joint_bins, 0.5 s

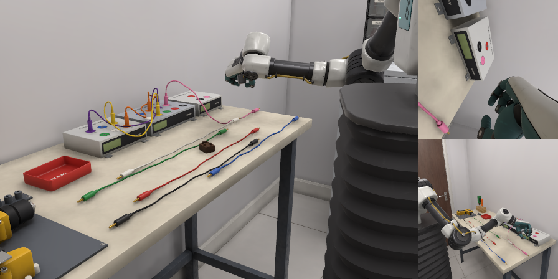R joints 8 42 88 -8 -69 11, 430 -626 91, -22 -66 -72, 94 -33 1, 10, tips 18 29 107, 18 65 108, 6 43 74, -10 40 66, -21 39 59. Torso joints 362. Base. Camera 231 761 390, 21 -92 -33, -97 -22 -1

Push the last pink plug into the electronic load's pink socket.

89 150 142 151 140 166 25 128 128 128 128 128 128 128 128 128 128 128 128 128 128 128 128 128 128 128
